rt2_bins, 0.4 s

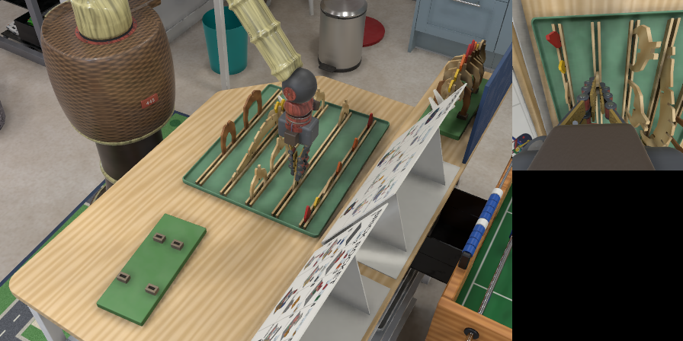R 724 103 69, 0 0 -100, -96 -28 0, 5. Base. Camera 1472 -710 1171, -53 47 -71, 69 72 -3

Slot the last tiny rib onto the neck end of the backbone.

0 128 127 143 128 128 128 255 128 128 128
